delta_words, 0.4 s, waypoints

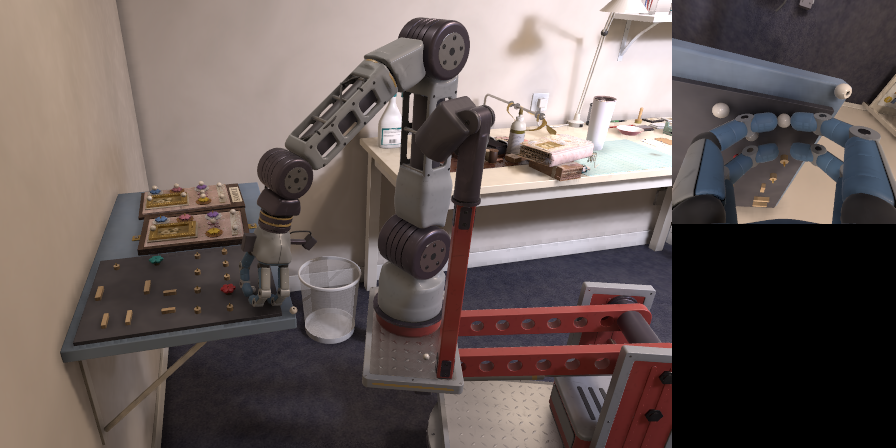R -145 550 791, -23 97 -13, 48 -1 -88, 12, tips 19 -14 130, 18 15 131, -18 14 131, -18 -14 130. Base. Camera 1382, 0 44 90, 100 0 0

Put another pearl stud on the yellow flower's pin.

R down 1 open 1t500499500i500500500m500492500r500508500 B500500500
